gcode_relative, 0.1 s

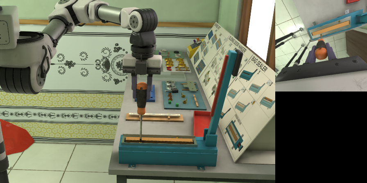R 577 -21 1056, 0 -1 -100, 93 -38 0, 31. Base. Camera 311 -921 1423, 25 90 -36, 96 -27 1

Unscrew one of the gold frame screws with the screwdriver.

G91 G1 X0.0 Y0.0 Z0.0 A0.1 B0.2 C0.3 S21.7
